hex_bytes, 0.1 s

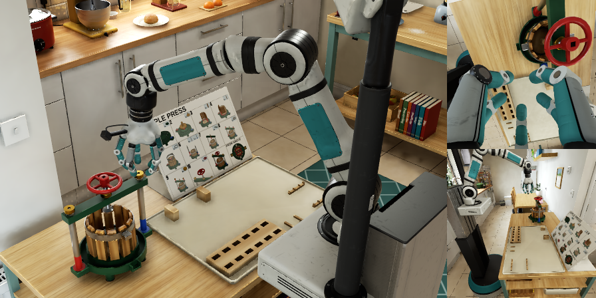R -229 870 1341, -9 100 -2, 35 5 94, 49, tips 0 -32 146, 31 -10 146, 19 26 146, -19 27 147, -31 -10 146. Base. Camera 1251, 0 52 85, 100 0 0

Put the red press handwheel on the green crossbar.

7FA7FF803800800800B00800800800800800800800800800800800800800800800800800800
